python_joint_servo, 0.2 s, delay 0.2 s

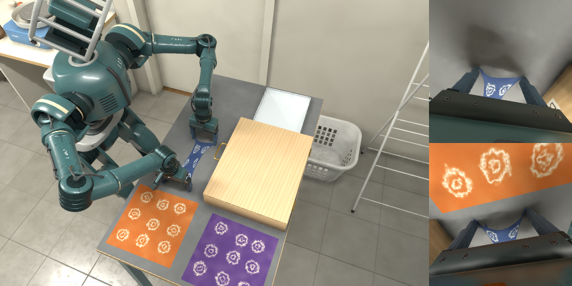R joints 99 42 -117 113 -91 63 -22, 400 -153 13, 0 8 -100, -100 -2 0, 108. L joints 77 34 -90 106 -101 80 -18, 415 86 14, 0 -11 -99, 100 0 0, 88. Torso joints 351. Base. Camera 827 -661 1091, -27 55 -79, 92 38 -5
right.servo_j([1.722, 0.735, -2.049, 1.977, -1.581, 1.106, -0.380])
right.gripper.move(0.108)
left.servo_j([1.338, 0.598, -1.572, 1.858, -1.758, 1.398, -0.306])
left.gripper.move(0.088)
torso.move(0.351)
base.move(0.000, 0.000, 0.000)

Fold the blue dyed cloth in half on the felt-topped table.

right.servo_j([1.689, 0.729, -2.077, 1.941, -1.590, 1.106, -0.396])
right.gripper.move(0.109)
left.servo_j([1.307, 0.600, -1.609, 1.849, -1.766, 1.409, -0.302])
left.gripper.move(0.099)
torso.move(0.348)
